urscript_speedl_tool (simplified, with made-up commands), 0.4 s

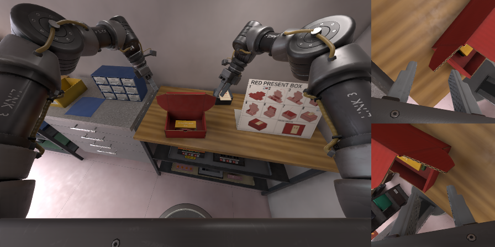R 177 394 532, -39 90 -18, 73 42 54, 40. L -169 380 580, 34 94 0, 44 -16 -88, 47. Base. Head 0 50. Camera 623, 0 77 64, 100 0 0

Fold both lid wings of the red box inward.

right: speedl(in_tool([0.030, 0.023, -0.033, -0.16, -0.06, -0.96]), a=5)
right: rq_move(163)
left: speedl(in_tool([-0.021, -0.003, 0.012, -0.13, -0.15, 0.94]), a=5)
left: rq_move(158)
set_base([0.000, 0.000, 0.000])
set_head([0.00, 0.00])
